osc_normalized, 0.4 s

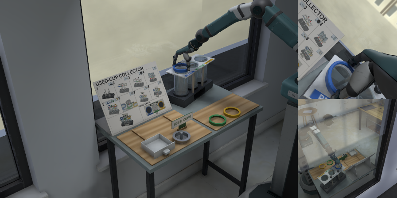R 181 -687 237, 5 -2 -100, 8 -100 2, 89, tips 15 -6 124, 21 99 126, 4 98 125. Base. Camera 1557 540 1077, -58 -64 -50, -73 68 -3

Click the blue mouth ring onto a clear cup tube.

[-0.005, 0.004, -0.041, 0.000, -0.003, -0.018, -0.55, 0.000, 0.000, 0.000, 0.000, 0.000, 0.000, 0.000, 0.000, 0.000, 0.000, 0.000, 0.000]
